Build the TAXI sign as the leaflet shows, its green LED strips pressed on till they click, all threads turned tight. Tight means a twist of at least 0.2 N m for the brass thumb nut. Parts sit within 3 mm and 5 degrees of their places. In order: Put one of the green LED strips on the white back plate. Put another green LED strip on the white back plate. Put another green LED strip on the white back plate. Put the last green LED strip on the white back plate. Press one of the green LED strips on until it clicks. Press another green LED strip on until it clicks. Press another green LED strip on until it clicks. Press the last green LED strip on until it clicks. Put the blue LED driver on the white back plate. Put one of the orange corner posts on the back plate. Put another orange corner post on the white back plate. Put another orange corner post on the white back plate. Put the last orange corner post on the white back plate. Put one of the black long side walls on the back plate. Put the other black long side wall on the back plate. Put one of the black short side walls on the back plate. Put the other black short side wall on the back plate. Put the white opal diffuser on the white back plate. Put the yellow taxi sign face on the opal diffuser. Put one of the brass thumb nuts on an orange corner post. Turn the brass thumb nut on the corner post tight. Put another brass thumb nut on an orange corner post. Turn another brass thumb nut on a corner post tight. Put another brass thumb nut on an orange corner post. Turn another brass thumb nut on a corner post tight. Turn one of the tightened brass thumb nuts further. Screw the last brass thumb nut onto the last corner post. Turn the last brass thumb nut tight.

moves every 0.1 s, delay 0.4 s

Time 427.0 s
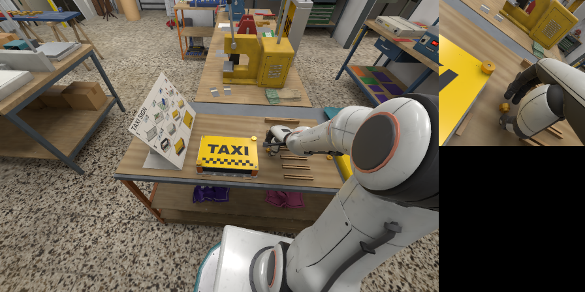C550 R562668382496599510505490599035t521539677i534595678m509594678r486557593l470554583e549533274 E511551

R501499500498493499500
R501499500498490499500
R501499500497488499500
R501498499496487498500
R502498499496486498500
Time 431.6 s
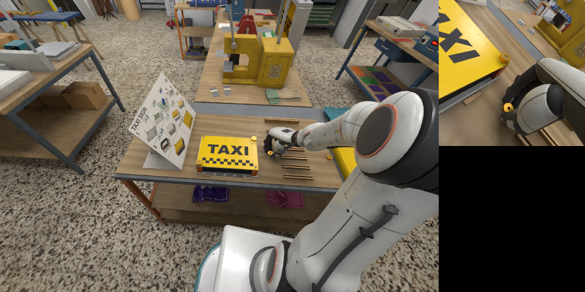C550 R562670378495600502468496595017t522544677i534583678m509583678r486557593l470555584e553534279 E511551

Rr500501496l500501497
Rr500501496l500501497
R500498499
R500486499r500501496l500501497
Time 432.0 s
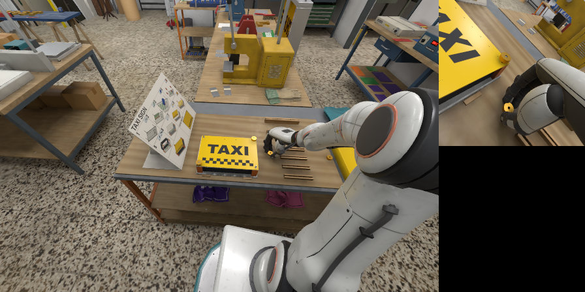C550 R562670378495600502468496595016t521545677i534582678m509583677r486557587l470556578e553534279 E511551

R500472499
R499458500
R497452500t502517495r499502499l500501499
R489451502500502500500
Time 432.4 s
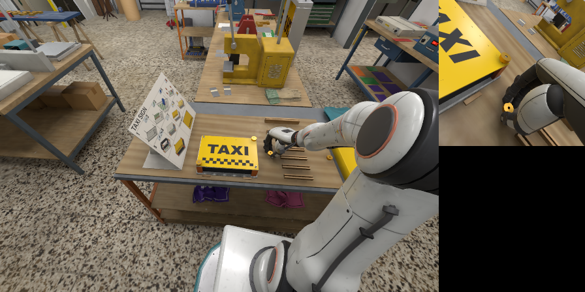C550 R562669378495600502468496595016t521545677i534582678m509583678r486558583l470557575e553534278 E511551

R477456503499505500500
R464471505499507500500
R455484508500508500500
R455495508500508501500
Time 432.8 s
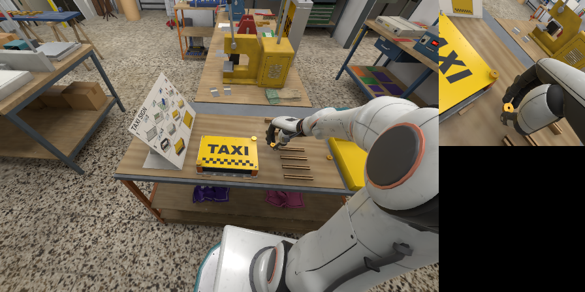C550 R561651378495600503469496595016t521545677i534582678m509583678r486560580l469559572e549531268 E511551

R460499506500508501500
R463500505500508501500
R465499505501507501500
R467499505501506501500
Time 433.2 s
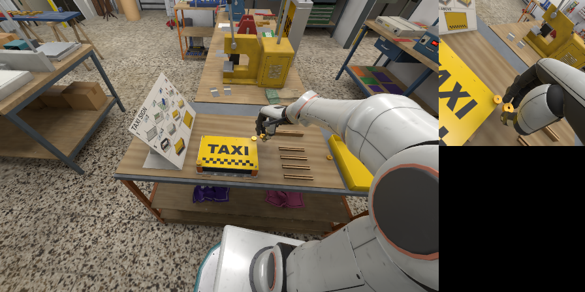C550 R545641381496600502479497598016t522546677i534582678m509583678r486560580l469559572e544530258 E511551

R467499505500506501500
R467500505500507501500
R467500505500507500500
R466499505501506500500
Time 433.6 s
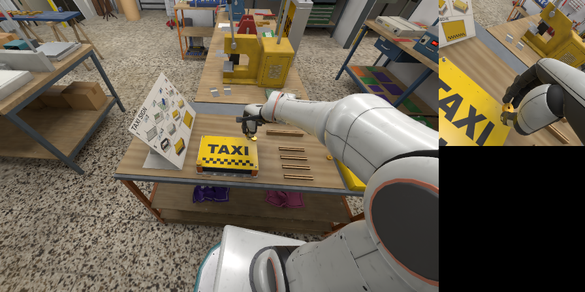C550 R529641384496600503490497599016t522546677i534582678m509583678r486560580l469559572e543530257 E511551

R462499506501507501500
R457500507500509501500
R452500508500510501500
R451500508500509500500
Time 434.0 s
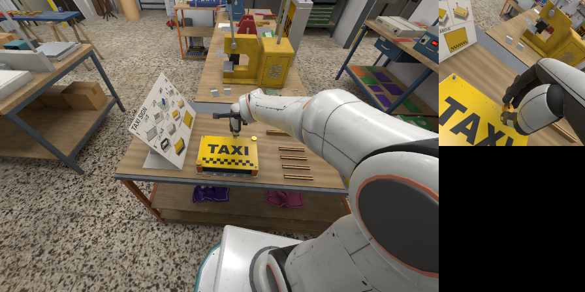C550 R514641386497600503500497600016t522546677i534582678m509583678r486560580l469559572e541530261 E511551

R454503508500508500500
R462507506500507501500
R473512504500506501500
R485515502
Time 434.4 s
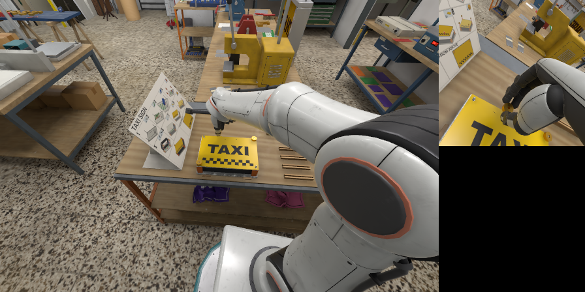C550 R494641390497600504514497599016t522546677i534582678m509583678r486560580l469559572e536531268 E511551

R494511500501501501500
R499504499
hold
hold
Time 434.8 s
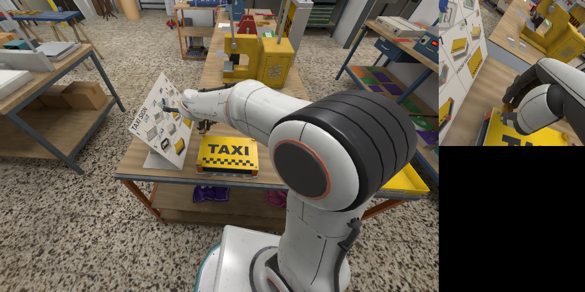C550 R480646392499600503523497597016t522546677i534582678m509583678r486560580l469559572e528535277 E511551

hold
hold
hold
R502498499
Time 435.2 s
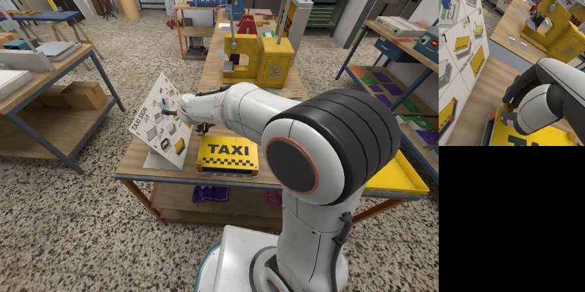C550 R478648392498600504524496597016t522546677i534582678m509583678r486560580l469559572e526536279 E511551

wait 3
R501503499500501499500
R501506499500501498500
R500507499
R500506499
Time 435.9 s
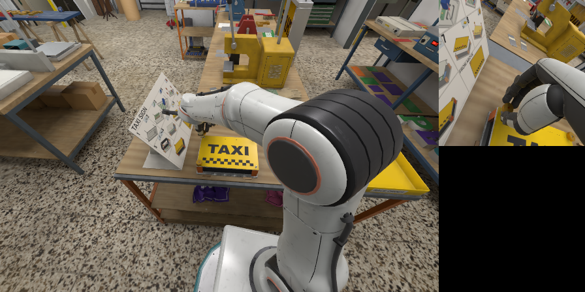C550 R479648392498600504524496597016t522546677i534582678m509583678r486560580l469559572e526535279 E511551

R501507499
R501506499
R501503499
R501500499500500500500
